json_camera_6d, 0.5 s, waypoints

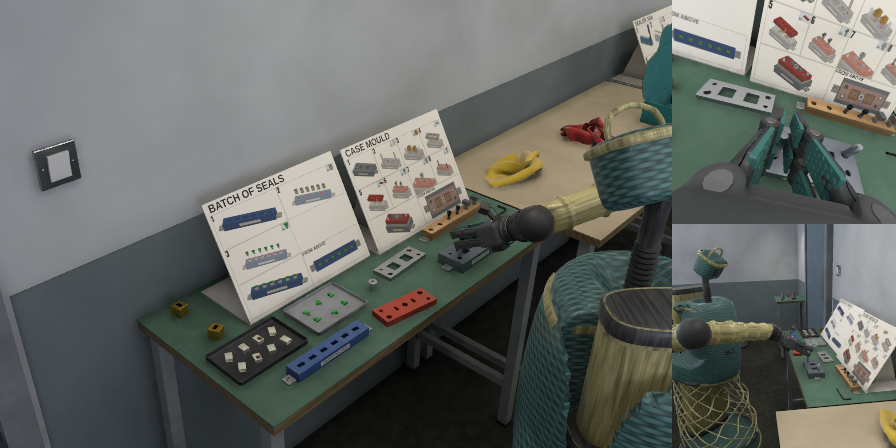R 323 36 1865, -61 16 78, 70 -36 62, 10. Base. Camera 1058, 0 -86 -50
{"arm": {"position": [0.323, 0.036, 1.865], "rotation": [-0.375, -0.920, -0.110, 0.698, -0.359, 0.620], "gripper": 0.010}, "base": [0.000, 0.000, 0.000]}

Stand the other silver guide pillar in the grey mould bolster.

{"arm": {"position": [0.323, 0.046, 1.870], "rotation": [-0.374, -0.921, -0.107, 0.701, -0.357, 0.617], "gripper": 0.000}, "base": [0.000, 0.000, 0.000]}
